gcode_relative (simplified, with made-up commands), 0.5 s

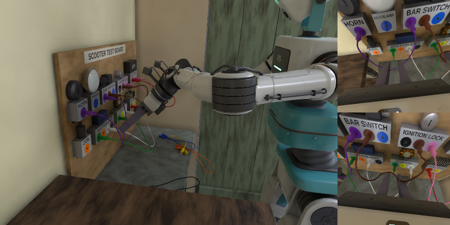R 659 -72 981, 71 1 -71, 1 -100 0, 26. L 650 132 983, 69 1 -72, 1 -100 0, 26. Base. Camera 372 908 1320, 15 -93 -33, -98 -17 3

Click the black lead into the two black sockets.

T1 G91 G1 X-100.3 Y2.1 Z22.2 A2.6 B-4.9 C8.8 S23.2
T2 G91 G1 X-103.2 Y1.8 Z12.7 A-0.7 B-5.7 C12.6 S23.0
